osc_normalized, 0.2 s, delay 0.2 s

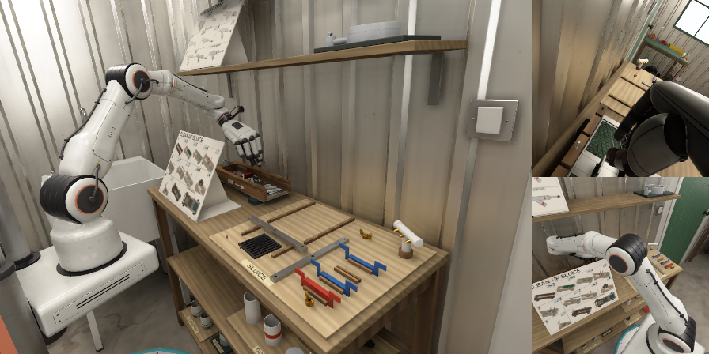R 713 -69 142, 16 -15 -98, -27 -96 11, 4, tips 22 48 176, 22 85 178, 9 62 105, -14 57 94, -31 55 85. Base. Camera -213 -814 483, 75 57 -33, 58 -81 -7

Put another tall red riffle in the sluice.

[-0.119, -0.284, 0.030, 0.006, 0.020, 0.136, 0.94, 0.000, 0.000, 0.000, 0.000, 0.000, 0.000, 0.000, 0.000, 0.000, 0.000, 0.000, 0.000, 0.000, 0.000, 0.000, 0.000, 0.000, 0.000]
